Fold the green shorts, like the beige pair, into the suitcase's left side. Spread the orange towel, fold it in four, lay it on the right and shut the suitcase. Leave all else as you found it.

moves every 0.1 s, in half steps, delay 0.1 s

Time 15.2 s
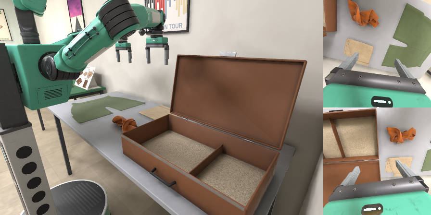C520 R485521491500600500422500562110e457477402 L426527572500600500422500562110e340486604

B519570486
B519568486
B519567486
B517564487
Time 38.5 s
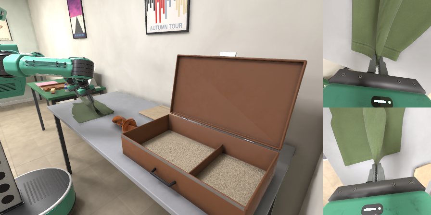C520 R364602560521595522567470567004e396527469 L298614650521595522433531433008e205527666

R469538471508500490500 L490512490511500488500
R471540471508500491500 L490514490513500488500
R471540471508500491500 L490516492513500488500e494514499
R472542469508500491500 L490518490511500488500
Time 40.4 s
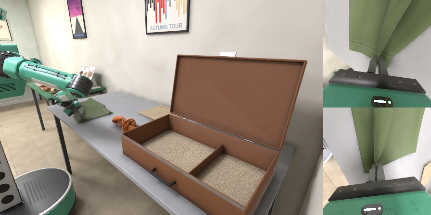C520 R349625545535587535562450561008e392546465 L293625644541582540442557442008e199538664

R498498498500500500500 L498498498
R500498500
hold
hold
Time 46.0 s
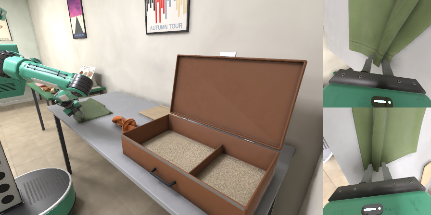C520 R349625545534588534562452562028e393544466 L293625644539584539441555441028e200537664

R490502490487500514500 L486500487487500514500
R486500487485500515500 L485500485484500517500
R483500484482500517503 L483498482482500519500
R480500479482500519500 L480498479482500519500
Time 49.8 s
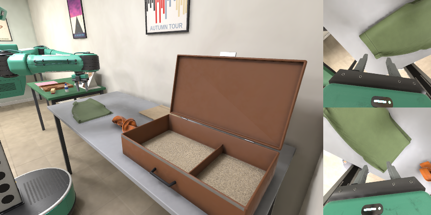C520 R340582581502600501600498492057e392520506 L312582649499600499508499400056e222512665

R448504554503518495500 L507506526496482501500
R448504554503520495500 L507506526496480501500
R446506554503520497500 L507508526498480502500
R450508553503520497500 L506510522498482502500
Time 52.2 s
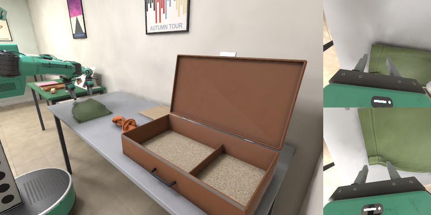C520 R291616640518598500571487430057e335540568 L317616669498598482570488430056e231531663

R492522510502504498500 L501522496
R497512505 L500508498
R498502500 L498502498
L498498498
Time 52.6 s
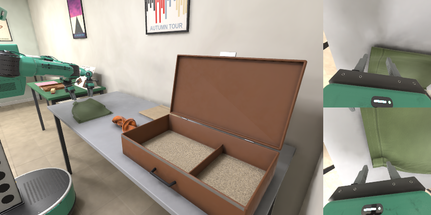C520 R290619642519598501569487429057e332542569 L317619669499598481571488430056e232533662

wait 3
L501496496
R503498497
hold
hold
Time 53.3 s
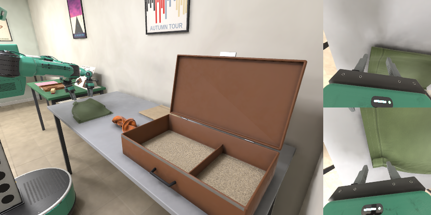C520 R291619642519598501569487429057e332542569 L317619669499598481571488430056e232533662

hold
R500502498 L501502496
R502506498 L501506494
R505512497 L499512494
R505516497 L499516494
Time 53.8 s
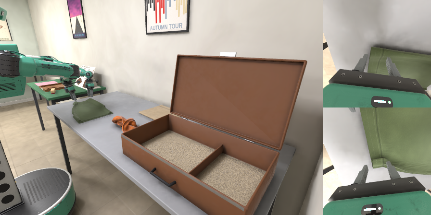C520 R291620642519598501569487429057e332543568 L317620669499598481571488430056e232534662

R505520497 L500520492
R503522497 L502522492
R501522496 L501522496
R501522496 L501522496
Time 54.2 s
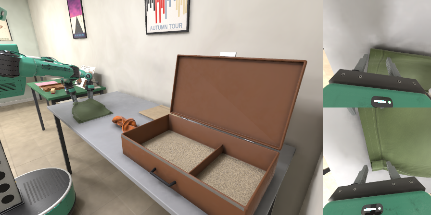C520 R292625642519598501569487429057e331545568 L317625668499598481571488430056e233537661

R500520498 L499520496
R500516498 L498516498
R500512498 L498510498
R501508496 L500508498
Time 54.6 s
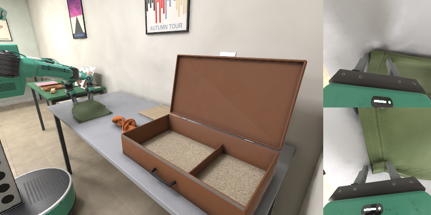C520 R292630642519598501569487429056e330548568 L317630668499598481571488430057e234539661

hold
hold
hold
hold
R503504495498500500494 L500502498500500500494
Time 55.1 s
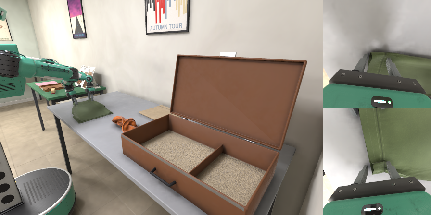C520 R292630642518598502569488429056e330548568 L317630667499598481571488430057e234539661

R504504493496500499488 L503502497500500498488
R506504491 L503502495
R506502491497500497493 L504500493498498498493
R508502490 L506500493
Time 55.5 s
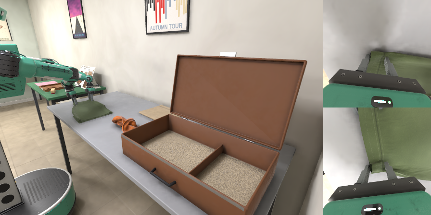C520 R292630642518598501569488429045e331548568 L317630667499598481571487430045e234539661

R508502490498500498493 L506500493498500500493
R508502490498500498500 L506500493
R508500491497500497493 L504498493500500498494
R506500491 L504498493
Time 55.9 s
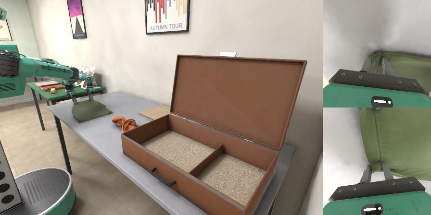C520 R293630641519598500569487429033e331548567 L318630666500598480571486431032e235540660

R504500493498500498494 L503498495498500500493
R506500493 L503498495498500500500
R506500493498500498493 L503500495498500498494
L505498495
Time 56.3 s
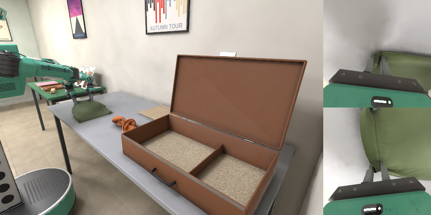C520 R294630640521598498569484429015e332547567 L319630665501598479570484431015e235540660

R504500493498500500493 L503498495500498500492
R504500493498500500493 L503498495500498500492
R504502493 L503502495500500500495
L503504497500500498495
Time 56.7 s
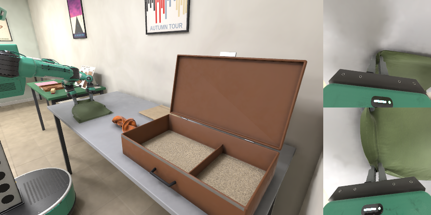C520 R295630639522598497569483429009e332547567 L320629664502598478571483431008e235540660

R501502496500500500500
L500506500500500500500
hold
hold
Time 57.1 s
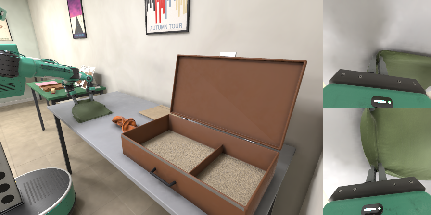C520 R295630639522597497569482429009e332547567 L320629664503597477570482431007e235540660

hold
R501494494 L503498497502500500500
R504484491502500502500 L506488493
R509472488 L508476490503500503500e510480500
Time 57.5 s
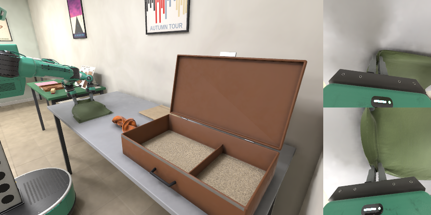C520 R296628639522598497569483430007e334546567 L321628664502597478570483431007e235540660

R514464484502500502500 L513464486505500503500
R514456481503500503500 L516454481
R517452479503500503495 L515452479503500503500
R517452479503500505500 L517450479505500505500
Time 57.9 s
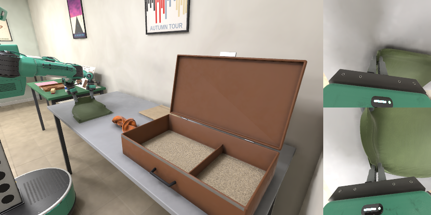C520 R299620635520598500569486429004e342541564 L324620661500598480571486431006e237534661

R517454479505500505500 L519452479505500505500
R521454480505500505500 L519454479505500505500
R521454478505500505500 L519454477505502505500
R521456478505500505500 L519454477505502505500
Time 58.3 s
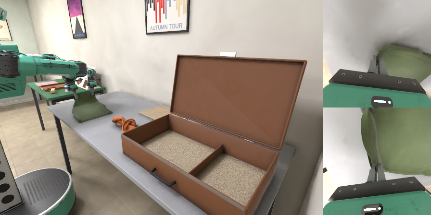C520 R303610631516599503570491429004e352536560 L328610657496599484571492430006e242528660

R519456477505498505500 L519454477505500505500
R520456476503498505500 L521454476505500503500
R521456476505500505500 L521456476505500503500
R519462477505500505500 L519462477505500505500
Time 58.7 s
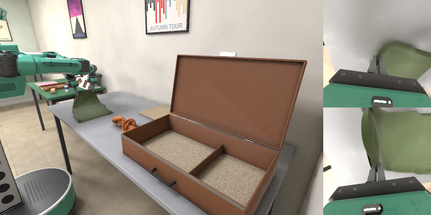C520 R307602627513599507571495429004e358532556 L332602653493599487571496430006e245524659

R516468481503500505500 L517468479505500505500
R514476484 L514474484503500503500
R508484490502500502500 L508482490
R504490493 L504490493
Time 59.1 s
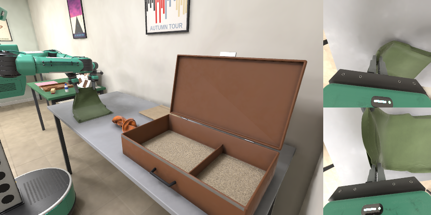C520 R310596624510599509571499429004e364529551 L336596649490599490571500430006e250520657

hold
hold
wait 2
L498498498502500500500
B500494500
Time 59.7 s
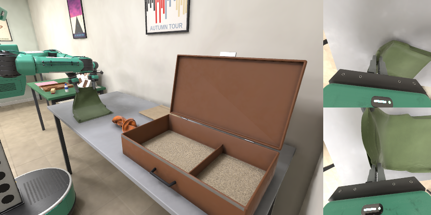C520 R311595624510599509571500429004e366529550 L336595649490599490571500430006e250520657

B500484500
R503498495 B500471500
B500460500
B500451500
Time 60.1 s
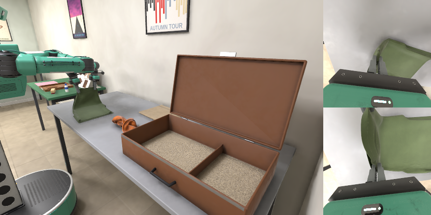C520 R318595616510599509571499429004e374529541 L343595641490599490571500430006e259520649

B500444499
L498498500 B499438499
B499436500
B500434500
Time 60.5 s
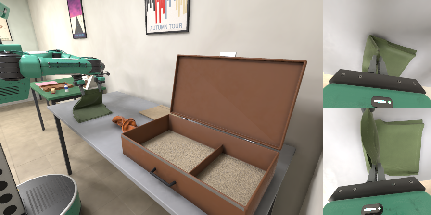C520 R337595597510599509571500429004e392529523 L362595623490599490571500430006e277520630

B500435499
B500438499
B500445500
B500451500
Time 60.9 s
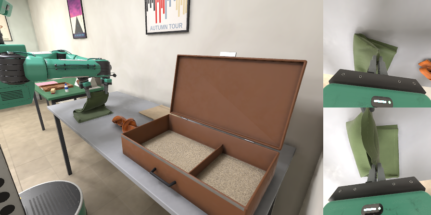C520 R354595580510599509570500429004e406529508 L379595605490599491571500429006e292520616

B500461500
B500471499
B500483499
hold
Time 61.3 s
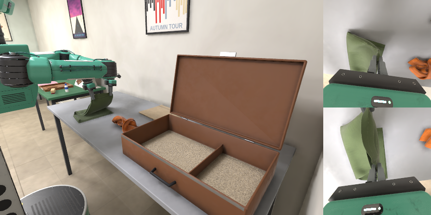C520 R366595568509599510570500429004e420529495 L391595594490599491571501429006e305520602

hold
B500500500
hold
hold
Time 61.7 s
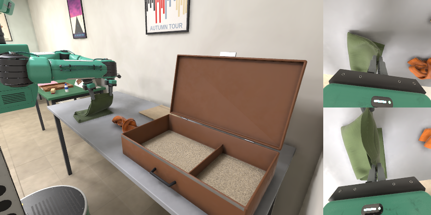C520 R365595569510599509570499429004e420529495 L390595594490599490571500429006e305520602

hold
hold
L498498498
R501500496503500503500 L501500496503500503500
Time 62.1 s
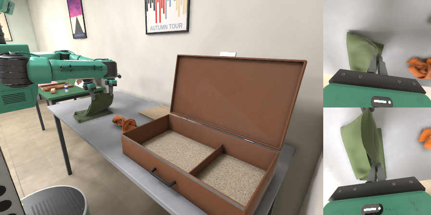C520 R366595569510599509570500429004e420529494 L391595594490599491571500429006e306520602

R503504495505500505500 L503504495505500505500
R506510491509500508500 L506508491509502508500
R506514489510498510500 L506512491510502508500
R507516487512498511500 L508516490512502511500
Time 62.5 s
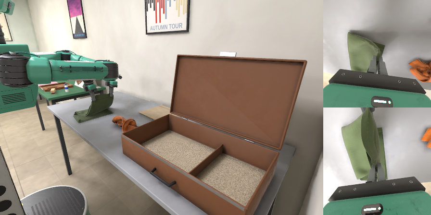C520 R366598568505599514571507429004e424532490 L392598593485599496570508429006e310520600

R509518488514498513500 L511520488512500513500
R509522486514498513500 L511524488514500513500
R509524486514498513500 L511524488514502513500
R507526485514498513500 L509526488514502513500
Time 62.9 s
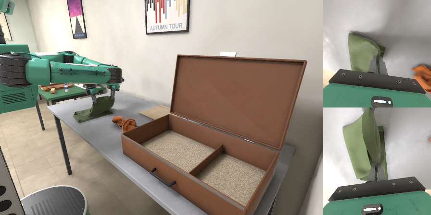C520 R368602566497597523570519431004e428536484 L394602591477597504569519430006e317521596

R509528488514498513500 L509526488514502513500
R509528488514498513500 L511526488514502513500
R511530486513500515500 L511528486514502513500
R511532486514500513500 L511532486514502511500
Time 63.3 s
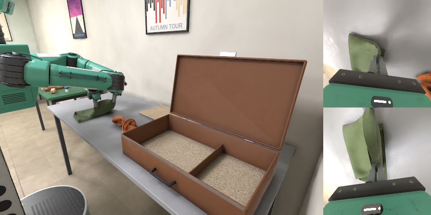C520 R371609563486593534568534435004e434545472 L397609589466593514564534432006e328525587

R509534486514498513500 L511534486514502511500
R509538486514498513500 L511536486516502514500
R512538484514498513500 L511538486514502513500
R511536486512500513500e507528459 L509534486512500511500
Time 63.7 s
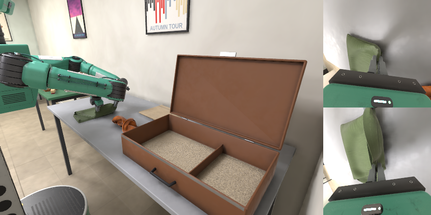C520 R373616561478588541565545439004e436551464 L399616586458588523560545434006e335530580

R506530489510500510500 L506530489510500508500
R504524491507498508500 L504522493509502506500
R504518493505498505500 L503516495505502503500
R501508496503500503500 L501508496503500503500
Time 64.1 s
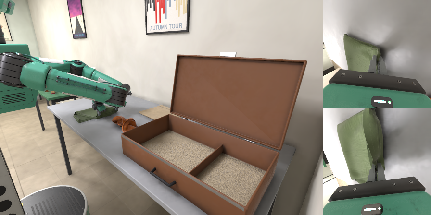C520 R376623558472584547563553443004e438556456 L401623584453584528557553437006e342536570

hold
hold
hold
hold
hold
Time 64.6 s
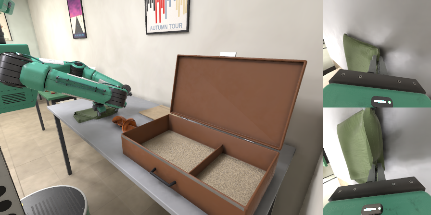C520 R376623558471583548562554443004e438557454 L401624584452583529557554438006e343538568

L495498503
hold
hold
hold
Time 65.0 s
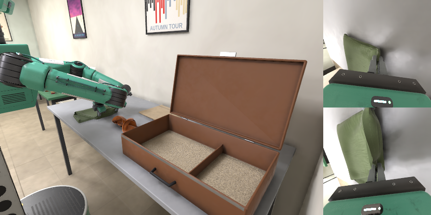C520 R376623558471583548562554443004e438557454 L401624584452583529557554438006e343538568

R496500499500500500512 L498500500500500500510
hold
L496498499
hold
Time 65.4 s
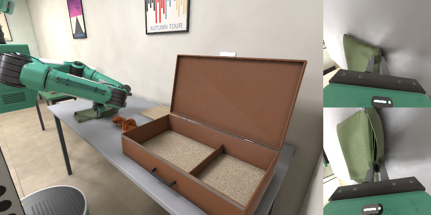C520 R376624558471583548562554443016e438558454 L401624584452583529557554438016e343538568

hold
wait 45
R498498500500500498512 L498498500500500500512
hold
L496498499
